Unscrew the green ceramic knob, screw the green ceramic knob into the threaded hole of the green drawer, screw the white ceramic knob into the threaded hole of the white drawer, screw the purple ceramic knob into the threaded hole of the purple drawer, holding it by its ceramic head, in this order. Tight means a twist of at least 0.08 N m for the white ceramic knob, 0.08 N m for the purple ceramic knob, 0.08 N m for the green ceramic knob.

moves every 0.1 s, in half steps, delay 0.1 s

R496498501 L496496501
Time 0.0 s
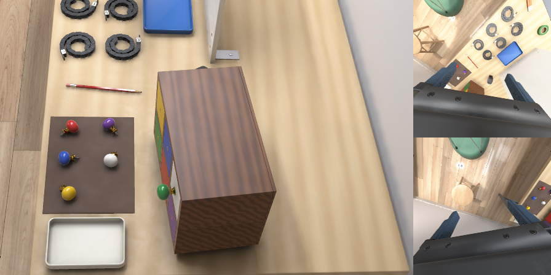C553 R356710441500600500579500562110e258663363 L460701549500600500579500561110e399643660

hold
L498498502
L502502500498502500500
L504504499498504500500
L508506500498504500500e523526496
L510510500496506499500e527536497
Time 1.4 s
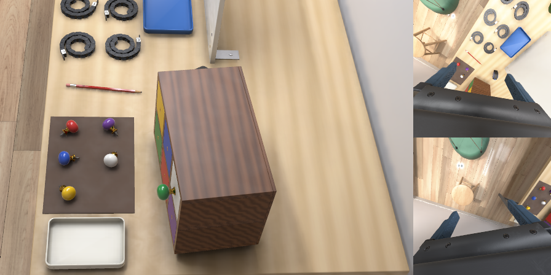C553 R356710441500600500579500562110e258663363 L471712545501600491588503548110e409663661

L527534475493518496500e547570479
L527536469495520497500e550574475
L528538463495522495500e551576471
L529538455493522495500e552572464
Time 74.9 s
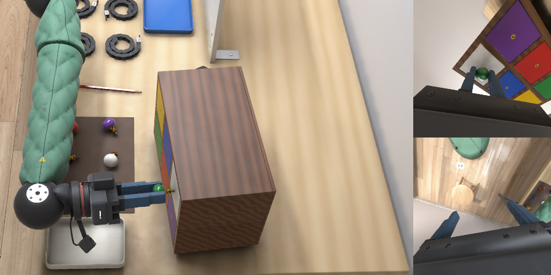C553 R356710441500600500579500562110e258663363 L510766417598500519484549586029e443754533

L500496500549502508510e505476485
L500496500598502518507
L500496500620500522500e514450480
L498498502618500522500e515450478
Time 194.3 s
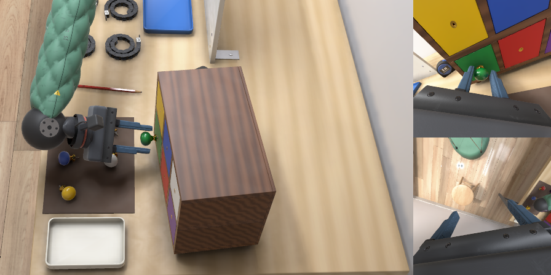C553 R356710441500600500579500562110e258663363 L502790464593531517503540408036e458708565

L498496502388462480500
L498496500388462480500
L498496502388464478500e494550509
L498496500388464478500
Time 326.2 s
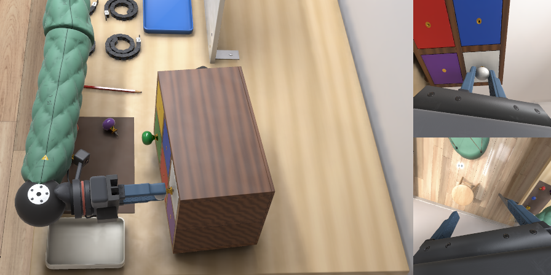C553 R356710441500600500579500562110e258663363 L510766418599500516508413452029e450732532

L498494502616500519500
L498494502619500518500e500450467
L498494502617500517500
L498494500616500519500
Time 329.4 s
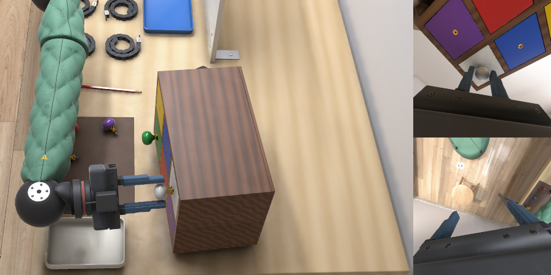C553 R356710441500600500579500562110e258663363 L510766418599500517487434574036e445751534

L496496499534502505500e501484484
L498492500575502511500
L498494500603500516500e511456478
L498494500615500519500
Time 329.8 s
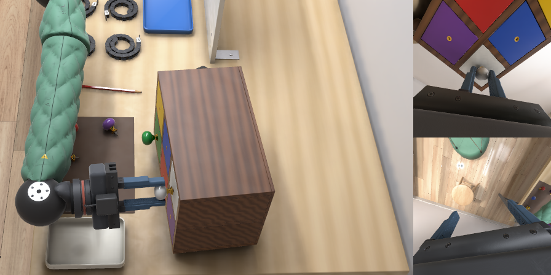C553 R356710441500600500579500562110e258663363 L510766418599500516494407535028e447744534

L498494500616500519500
L498494500616500519500e507450473
L498494500619500518500
L498496500619500518500
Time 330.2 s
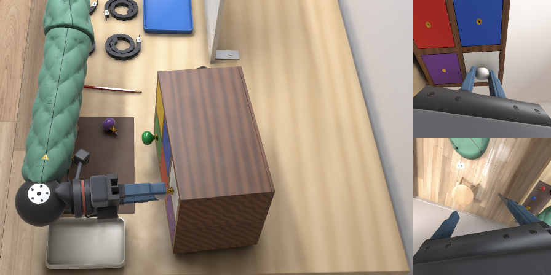C553 R356710441500600500579500562110e258663363 L510766418599500517508413452028e450732532

L498496500618500520500e502450468
L498496500616500519500
L498496500616500519500
L498496502616502519500e497452463
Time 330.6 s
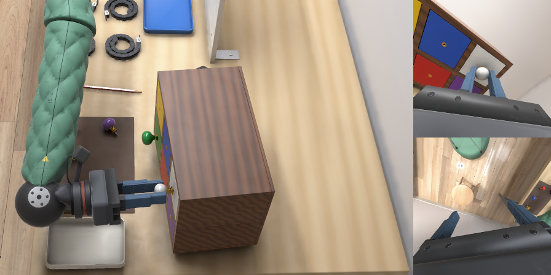C553 R356710441500600500579500562110e258663363 L510766418599500517517482403028e452721528

L498496502618502520500
L498496502620500520500
L498494502616500519500e491452455
L498494502616500519500
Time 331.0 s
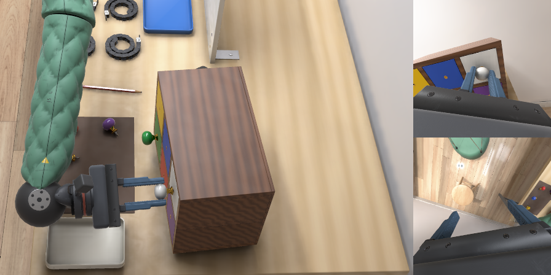C553 R356710441500600500579500562110e258663363 L510766418599500516512564425028e452708523

L498494500618500520500
L498494500618500520500
L500494502609500518500
L500494502571500512500
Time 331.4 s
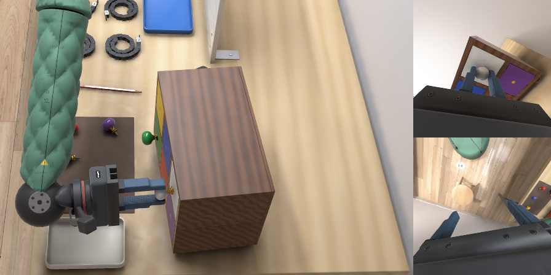C553 R356710441500600500579500562110e258663363 L510766418599500516500600498028e450697517

L500494502528500504500
hold
hold
L498494500449500492508e499534494
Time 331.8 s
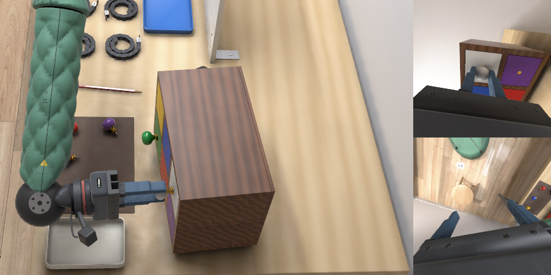C553 R356710441500600500579500562110e259663363 L510766418599500516498599511028e449695516

L498494500402500482500
L500494502382500478500
L497498504380500480500
L496496499382500480500e500566510
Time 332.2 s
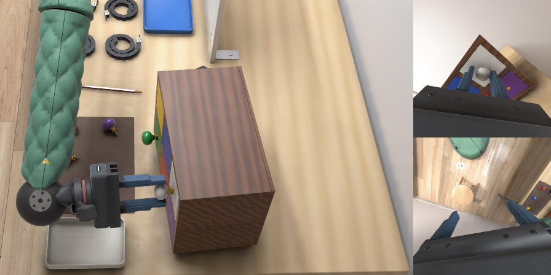C553 R356710441500600500579500562110e258663363 L510766418599501516510578438036e451706522

L498496500382500478500
L496496499384500479500
L497498504386500479500e495566507
L498496502384500479500
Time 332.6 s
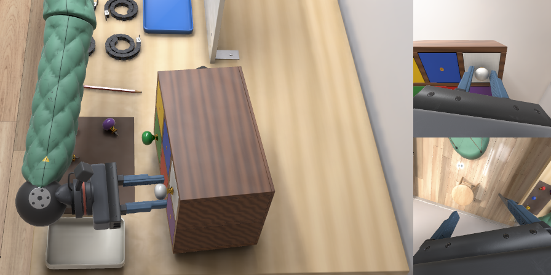C553 R356710441500600500579500562110e258663363 L510766418599501516516501401036e452718527

L496496501382500478500
L496498501382500480500e488566500
L498496502382500480500
L498494500384500479500e484562497
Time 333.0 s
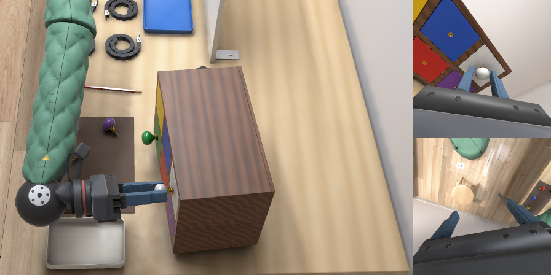C553 R356710441500600500579500562110e258663363 L510766418599501516511424436036e451730531

L496498501382500478500
L496496501384500479500e482558496
L496496501382500478500
L496494499382500478500
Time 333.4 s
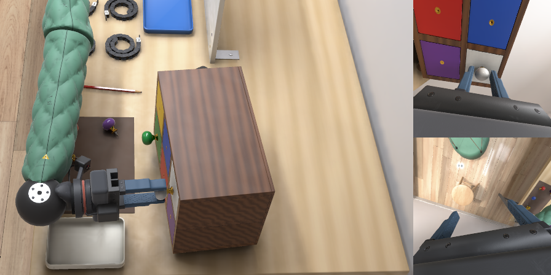C553 R356710441500600500579500562110e258663363 L510765418599500517497402518036e448741534

L496498499387500482500e478556489
L498496502409500484500
L496494501443500489489
L496496499486500497500
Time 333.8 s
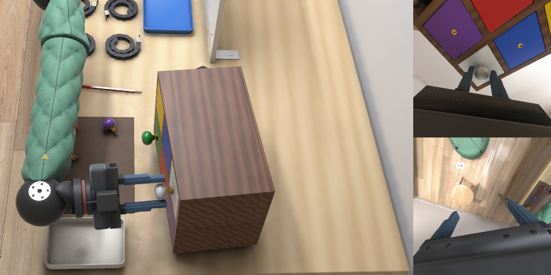C553 R356710441500600500579500562110e258663363 L510766418599500517488433574036e445750535

L496496499532500504500
L498494502575500511500e508466481
L498494502605500517500
L498494502615500519500
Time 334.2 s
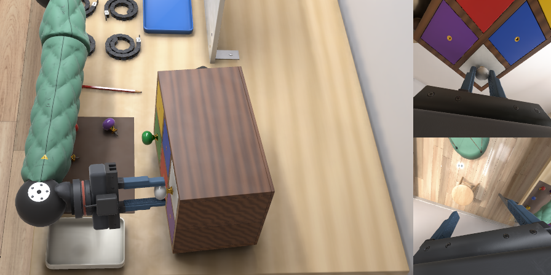C553 R356710441500600500579500562110e258663363 L510766418599500517492411546029e446747534

L498494500618500520500e509450473
L498494500616500519500
L498494500615500517500
L498494502619502518500e506450471
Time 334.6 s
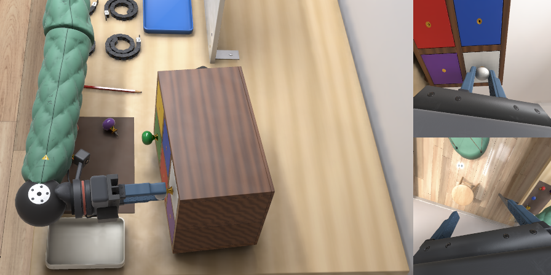C553 R356710441500600500579500562110e258663363 L510766418599500517508413452029e450733532

L500494502618502520500
L500494502620500520500
L498494500617500517500e498452461
L498494500616500519500
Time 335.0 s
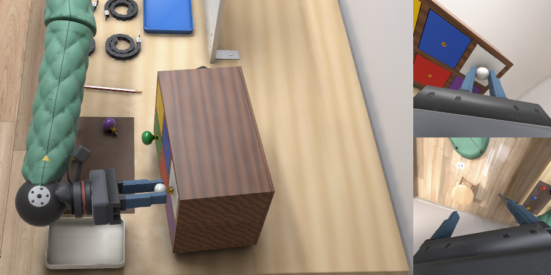C553 R356710441500600500579500562110e258663363 L510766418599500517516482403029e452721528

L498494500618500520500
L500494500616502519500e493452462
L500494500616502519500
L498494502616500519500
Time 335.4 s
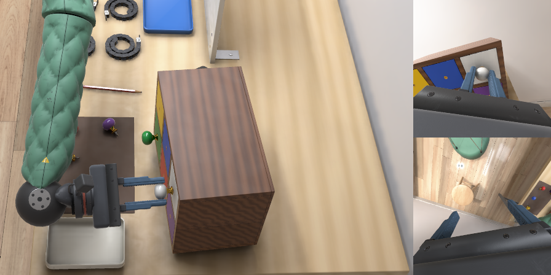C553 R356710441500600500579500562110e258663363 L510766418599500516512564424029e452708523

Re502508498 L498494502618500520500e485454452
L498494500616500519500
L498494502601500516510
L498494502522500502507
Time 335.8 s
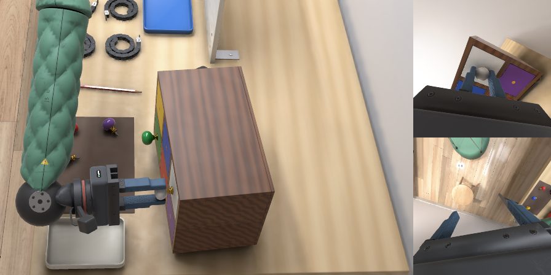C553 R356710441500600500579500562110e258662363 L510766418599501516500600497029e450697517

L500494502433500487500
L500496502390500480500e504562513
L496498501384500479500
L494496499380500478500
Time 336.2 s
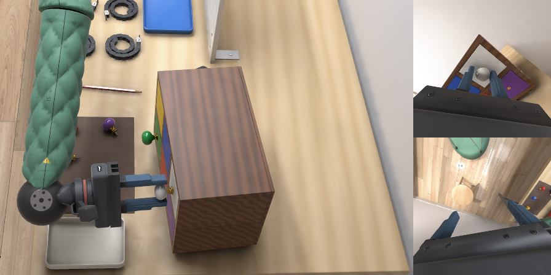C553 R356710441500600500579500562110e258662363 L511766418599501516508585447036e451702521

L496496499380500478500
L496496499380500478500e496568511
L498498502382500478500
L498496502382500478500
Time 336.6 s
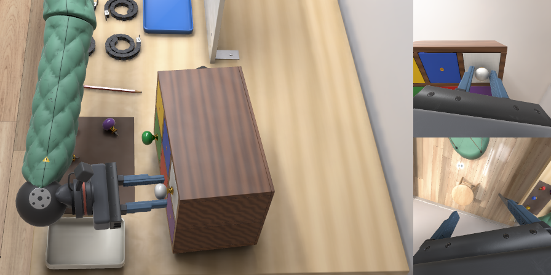C553 R356710441500600500579500562110e258662363 L511766418599500517517501401036e452718527

L498496502382500480500e491560504
L496496501380500478500
L496494499382500478500
L496498501384500479500e484564499
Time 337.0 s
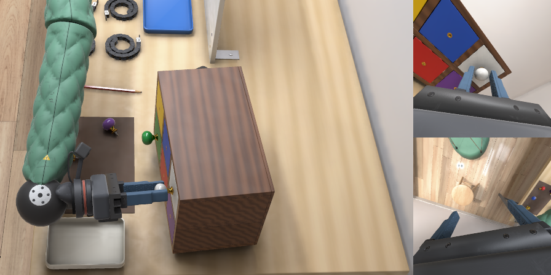C553 R356710441500600500579500562110e258662363 L510766418599500517511424436036e451730531

L498496502382500478500
L496496499384500479500
L496498499380500480500e481560494
L496496501382500478500
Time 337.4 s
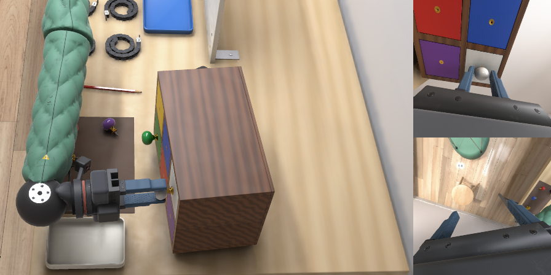C553 R356710441500600500579500562110e258662363 L510766418599501517498402518036e448742533

L496494501388500480500
L496496499411502484500e480544490
L496496499443500489490
L498496500490500498500
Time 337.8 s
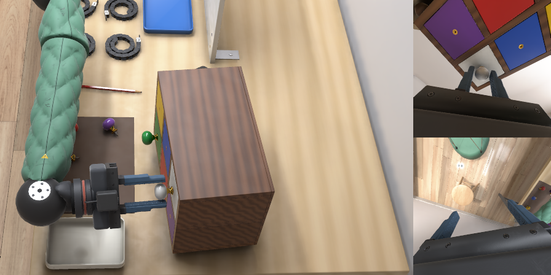C553 R356710441500600500579500562110e258662363 L511765418599500517488434574036e445750535

L496498501534500505500
L498494502575500511500
L498494500603500516500e513454478
L498494500616500519500
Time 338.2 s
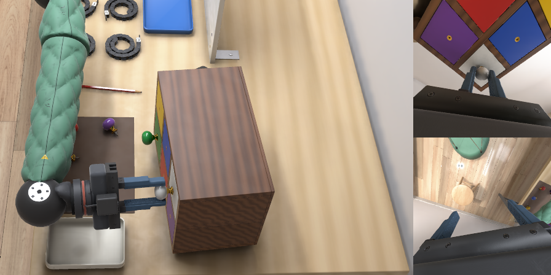C553 R356710441500600500579500562110e258662363 L510766418599500517494407535028e447744534

L498494500616500519500
L498494502616500519500e507450473
L498494502616500519500
L498494502616500519500
